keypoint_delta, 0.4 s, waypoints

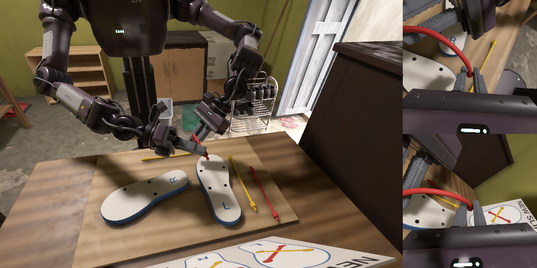R 12 358 391, 96 16 -22, 1 -83 -56, 13. L -11 409 490, -57 78 -27, -60 -16 79, 13. Camera 511, 2 61 79, 100 -3 0

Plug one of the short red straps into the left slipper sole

R525499490484534495484567498 L536501491512505483497498502
